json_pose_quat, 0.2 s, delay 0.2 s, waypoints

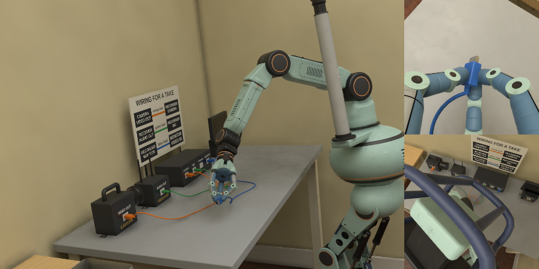R 81 719 78, -40 67 -63, 90 42 -13, 8, tips 0 -12 143, 6 10 148, -8 9 147. Base. Camera -947 1654 587, 74 -64 -20, -67 -73 -12
{"arm": {"position": [0.081, 0.719, 0.078], "rotation": [0.391, -0.508, -0.746, -0.181], "gripper": 0.008, "thumb": [0.000, -0.012, 0.143], "index": [0.006, 0.010, 0.148], "middle": [-0.008, 0.009, 0.147]}, "base": [0.000, 0.000, 0.000]}

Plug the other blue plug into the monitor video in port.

{"arm": {"position": [0.140, 0.637, 0.083], "rotation": [0.443, -0.573, -0.665, -0.181], "gripper": 0.000, "thumb": [0.000, 0.009, 0.130], "index": [-0.002, -0.010, 0.138], "middle": [0.000, -0.010, 0.138]}}
